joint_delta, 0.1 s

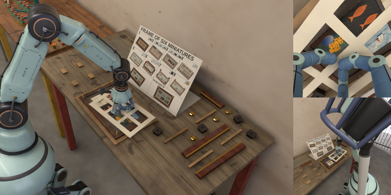R joints 35 17 115 17 42 -53, 342 -218 72, 3 9 -100, 99 10 4, 6, tips 0 -19 133, 2 1 130, -10 8 132. Torso joints 220. Base. Camera -368 -892 1075, 58 43 -69, 61 -80 1

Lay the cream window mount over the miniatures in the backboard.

R428493512497484572494t500505497i499500500m503494497 B500500500
